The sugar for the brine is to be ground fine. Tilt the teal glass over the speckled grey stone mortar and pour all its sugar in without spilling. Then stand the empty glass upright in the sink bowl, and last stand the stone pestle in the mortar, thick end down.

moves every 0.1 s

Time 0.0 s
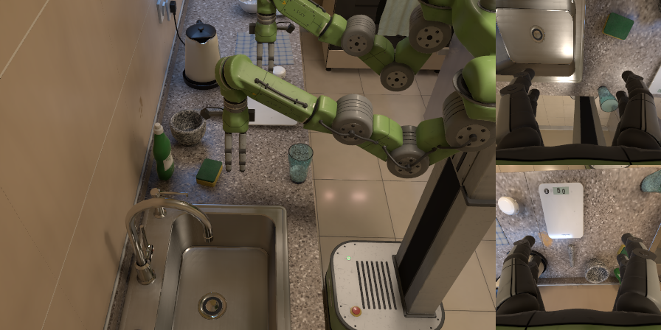C548 R510731578500600500497500400126t518426647i518574647m482574647r482426647e581696560 L488731476500600500503500600126t518574647i518426647m482426647r482574647e561693461

R502499499 L502499499
R500503496500499503500t500506500i500495500m500495500r500505500 L501498491500499502500
R497508490501498508500t500510500 L500497479500496505500
R497513482501497512500t500504500i500496500m500496500r500504500 L501496466499494507500
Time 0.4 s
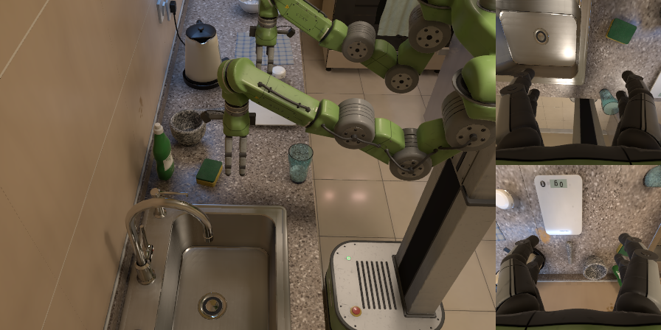C548 R509734576493600500499500400119t518434647i518569647m482569647r482431647e582701559 L488731470495600500499500600126t518574647i518426647m482426647r482574647e562694459

R498515476500495516500t500502500i500496500m500496500r500504500 L502494456499493509500
R504514470500494518500t500501500i500496500m500496500r500504500 L504493450499492510500
R513511465500493518500e514528492 L505493449498492510500e516512480
R522505461499493517500t500502501i500494501m500494501r500506501 L507493449498493510500
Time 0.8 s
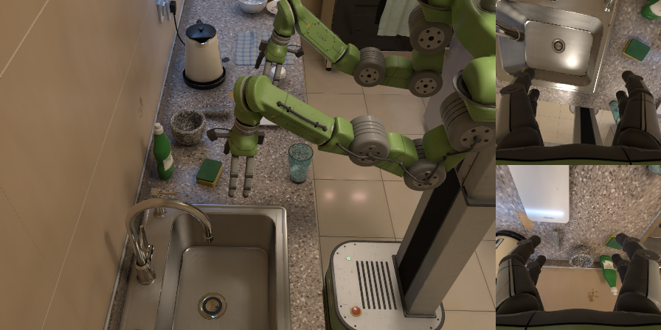C548 R511739562469595498509501400113t518435647i518564647m482564647r482436647e592720554 L489728449481598496487501599126t518574647i518426647m482426647r482574647e569700451

R530500458498493517500t500516503i500475503m500475503r500525503 L509493450498493509500
R536495458497492514500t500502501i500496501m500496501r500504501 L511493451499494508500
R537491460497492511500t500513500i500481500m500481500r500519500 L512493452499494507500
R537489461498493509500t500492497i500513497m500513497r500487497 L514493453498495506500
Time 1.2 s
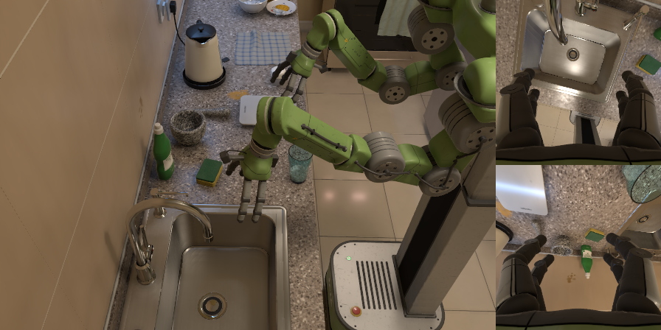C548 R525737544450586491519501402085t518446649i518547649m482547649r482453649e612733548 L493725427470595493478501598126t518574647i518426647m482426647r482574647e576706442

R537488462498493507500 L516494453498495506500
R538487462498492507500 L518494453499496505500
R538485463498492507500 L520493455499497504500
R537485465497492506500 L522493457499497503500
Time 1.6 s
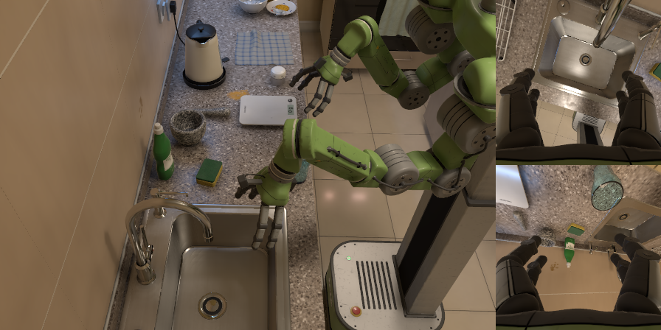C548 R541731528442580483530501404111t518436646i518563647m482563647r482437647e627738547 L501722407463592490473500596126t518574647i518426647m482426647r482574647e582709435

R536486467497492505500 L522493460499497503500
R530488473498493504500i500501500m500501500r500499500 L519495468499498502500
R522490480498494503500 L515497477499499501500
R512495489 L508498488500499501500
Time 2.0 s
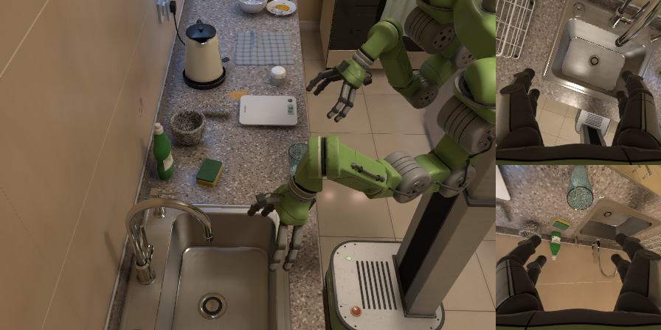C548 R553726517439575475538500408112t518436646i518564647m482564647r482436647e634740550 L508720394461591488471500596126t518574647i518426647m482426647r482574647e587709430

R505498496 L503498496
hold
hold
hold
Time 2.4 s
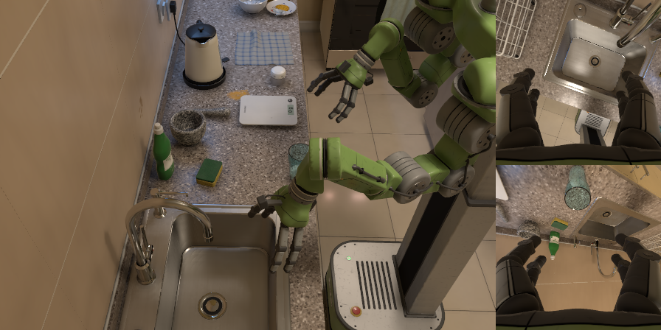C548 R553726516439575475538500408112t518436646i518564647m482564647r482436647e634740551 L508720393461591488470500595126t518574647i518426647m482426647r482574647e587709429

L502499501
hold
R502499501 L503499502
R502499501
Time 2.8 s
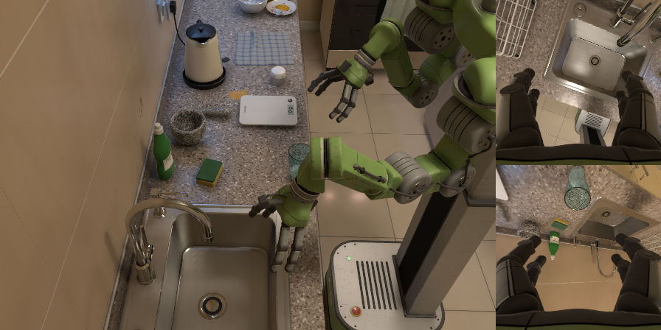C548 R553725516439575475538500408112t518436646i518564647m482564647r482436647e634739551 L509720394461591488470499595126t518574647i518426647m482426647r482574647e588709430

L502499501
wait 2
R502501501 L501500500
R502506501 L501504501
R501512500e496515498 L501511501e493521497
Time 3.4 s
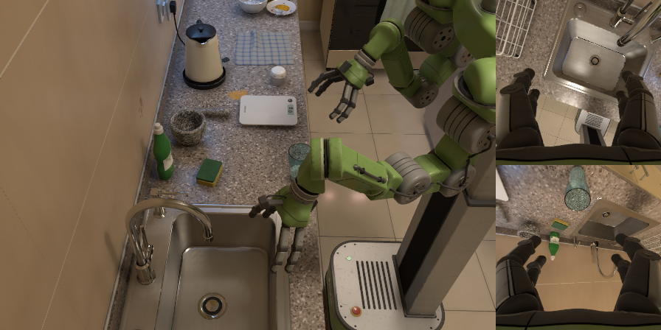C548 R554726516439575475538500408112t518436646i518564647m482564647r482436647e635740551 L509721394461591488470500595126t518574647i518426647m482426647r482574647e588710430

R501517500e495522498 L501518501e492529496
R500523501e498524499 L501523500e497527499
R501527501e501526500 L501526500e501525501
R502527501e501527501 L502527501e501526501
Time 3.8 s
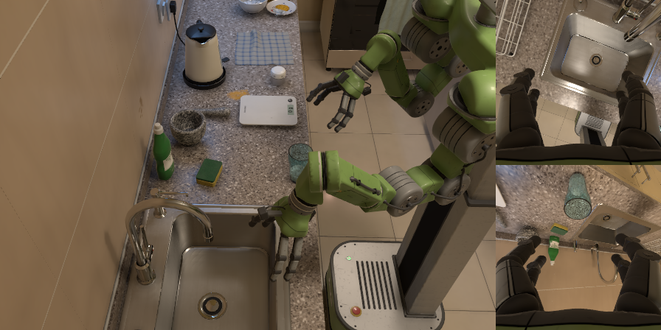C548 R553737516440576475538500408112t518436646i518564647m482564647r482436647e634751550 L508731394461591488470500595126t518574647i518426647m482426647r482574647e586722429

R502523501e500523500 L502523501e500524500
R502521501e499521500 L502520501e499521500
R501520500e499521500 L501519501e499520500
R501520500e500520500 L501520501e499521500
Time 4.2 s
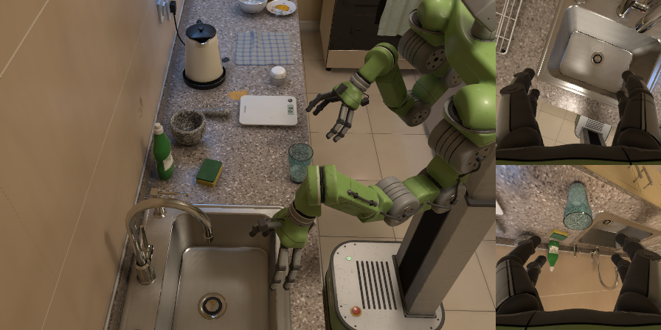C548 R554746516439575475538500408112t518436646i518564647m482564647r482436647e634761551 L509741394461591488470500595126t518574647i518426647m482426647r482574647e586732429

R501520501e500520500 L501520501e499521500
R501520501e500520500 L501520500e499520500
R501520501e500520500 L501520500e499520500
R501520501e500521500 L501519501e499520500
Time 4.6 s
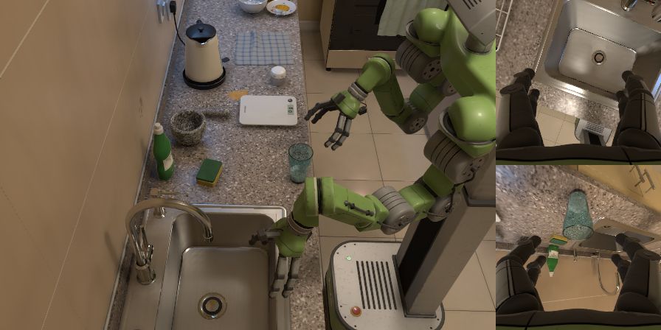C548 R554756516439575475538500408112t518436646i518564647m482564647r482436647e634770551 L509750394461591488470500595126t518574647i518426647m482426647r482574647e586742429

R501520501e499521500 L501519501e500520500
R501520500e499520500 L501519501e500519500
R501517500e499518500 L502517501e499518500
R501512501e497514499 L502511501e498514499
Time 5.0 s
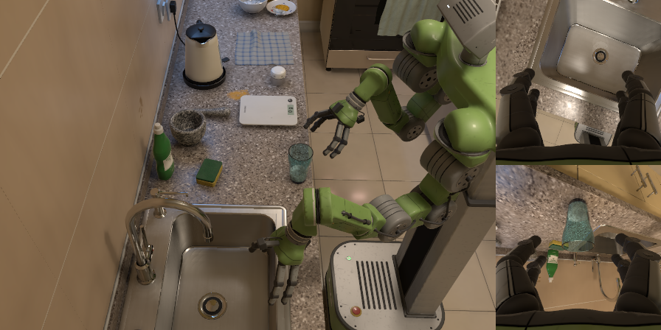C548 R554763516439575475538500408112t518436646i518564647m482564647r482436647e634778550 L509758394461591488470500595126t518574647i518426647m482426647r482574647e586750429

Re498508499 L501505500e498507499
hold
R502500500
hold
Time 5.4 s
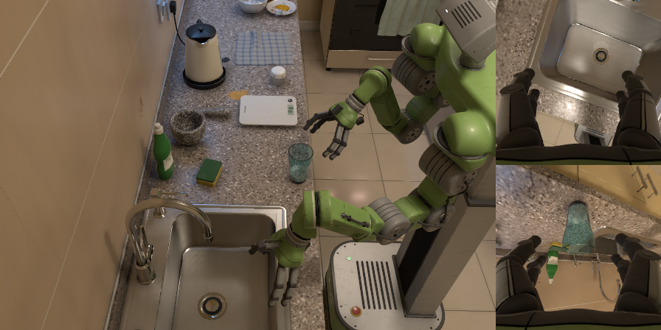C548 R554765516439575475538500408112t518436646i518564647m482564647r482436647e633780550 L509760394461591488470500595126t518574647i518426647m482426647r482574647e586752429

L501499501
R500500500t500503500i500498500m500498500r500502500 L501499501
R495507499t500506500i500495500m500495500r500505500
R489515497500499500500i500495500m500495500r500505500
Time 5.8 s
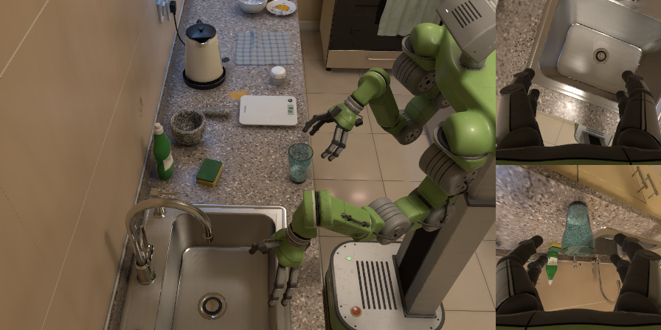C548 R552768516440576475539500408105t518440646i518561647m482561647r482439647e633781550 L509760394461591488470500595126t518574647i518426647m482426647r482574647e586752429

R484522494i500495500m500495500r500505500
R481524493t500502500i500495500m500495500r500505500
R480525492i500495500m500495500r500505500
R481525492t500502500i500495500m500495500r500505500
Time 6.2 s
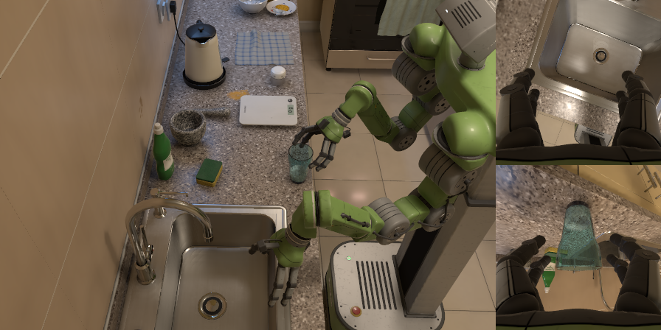C548 R543778512440576474539500408096t518443646i518555646m482555646r482445646e629787548 L509760394461591488470500595126t518574647i518426647m482426647r482574647e586752429

R485521494t500503500i500495500m500495500r500505500
R489515496t500504500i500495500m500495500r500505500
R494508498t500504500i500495500m500495500r500505500
Rt500504500i500495500m500495500r500505500
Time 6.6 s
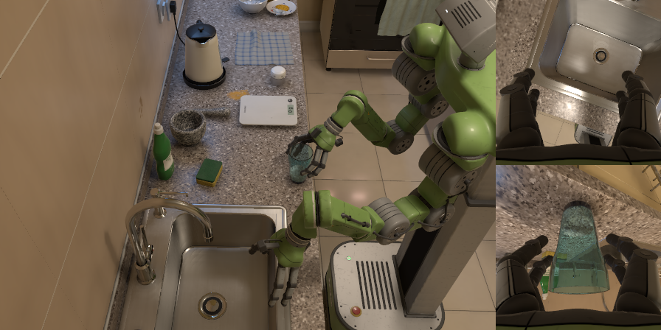C548 R539784510440576474539500408086t518447646i518549646m482549646r482451646e627791548 L509760394461591488470500595126t518574647i518426647m482426647r482574647e586752429

Rt500504500i500495500m500495500r500505500
R501500501t500504500i500495500m500495500r500505500
Rt500504500i500495500m500495500r500505500
Rt500504500i500495500m500495500r500505500
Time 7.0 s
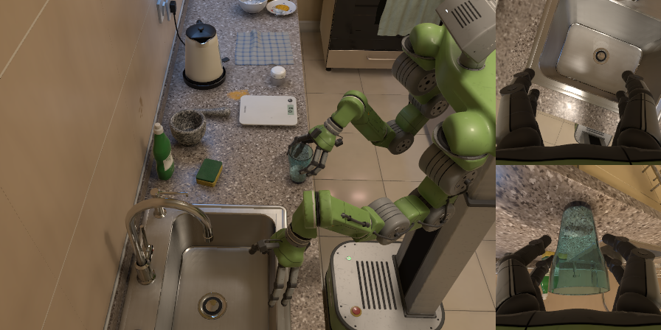C548 R539784510440576474539500408075t518453646i518543646m482543646r482457646e627791548 L509760394461591488470500595126t518574647i518426647m482426647r482574647e586752429

Rt500504500i500495500m500495500r500505500
Rt500504500i500495500m500495500r500505500
Rt500505500i500495500m500495500r500505500
Rt500505500i500495500m500495500r500505500
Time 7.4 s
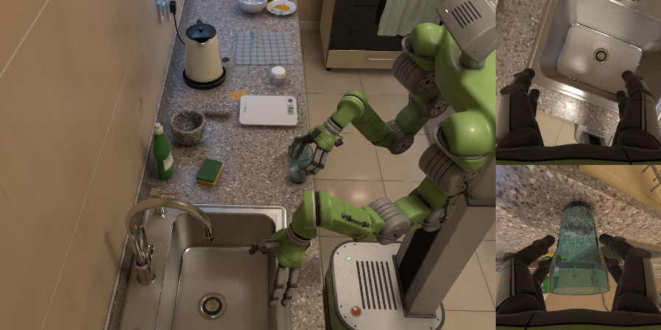C548 R539784510440576474539500408065t518458646i518539647m482539647r482461646e627791548 L509760394461591488470500595126t518574647i518426647m482426647r482574647e586752429

Rt500505500i500501500m500500501r500500501
Rt500505500i500501500m500501500r500500501
Rt500502500i500496499m500496499r500504499
Rt500510499i500481497m500482497r500518497
Rt500519496i500468492m500469492r500529492
